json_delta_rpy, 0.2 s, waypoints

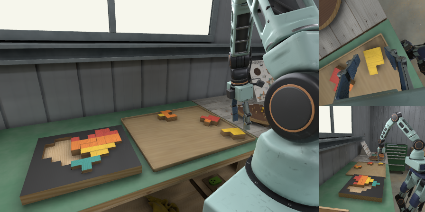R 308 -396 79, -11 -21 -97, -87 49 -1, 75. Camera -15 362 438, 70 -60 -37, -64 -77 3

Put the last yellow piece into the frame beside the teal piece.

{"arm": {"position": {"x": 0.7, "y": 0.9, "z": -11.5}, "rotation": {"roll": -0.2, "pitch": 0.1, "yaw": 0.3}}}
